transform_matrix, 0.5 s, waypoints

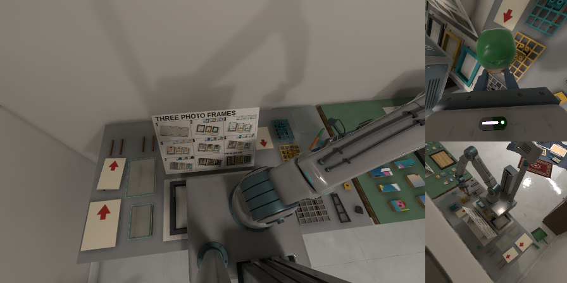R 233 -283 124, 4 53 -85, 57 -71 -42, 35. Base. Head -6 62. Camera -12 143 797, 47 -5 -88, -10 -99 0
matrix: 0.822 0.568 0.040 0.233 0.465 -0.709 0.530 -0.283 0.329 -0.417 -0.847 0.124; gripper: 0.035
base: 0.000 0.000 0.000
head: -0.103 1.083

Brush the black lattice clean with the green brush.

matrix: 0.990 -0.134 0.044 0.209 -0.136 -0.838 0.529 -0.291 -0.034 -0.530 -0.848 0.128; gripper: 0.025
head: -0.111 1.079
